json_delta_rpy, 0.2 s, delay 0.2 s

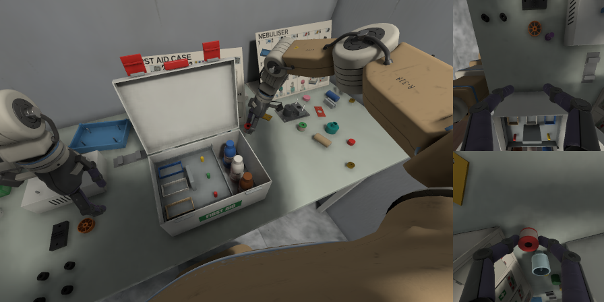R 536 -311 45, 11 23 -97, -91 42 0, 27, tips 0 -22 146, 0 22 146. L 357 177 173, 0 0 -100, 100 0 0, 49, tips 0 33 146, 0 -32 146. Base. Camera 89 -29 565, 56 -23 -80, -38 -92 0

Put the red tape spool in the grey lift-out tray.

{"right": {"position": {"x": 0.6, "y": -0.8, "z": 27.3}, "rotation": {"roll": -1.5, "pitch": -0.6, "yaw": 7.3}, "grip": 0.09}, "left": {"position": {"x": 0.2, "y": 0.3, "z": -0.1}}}
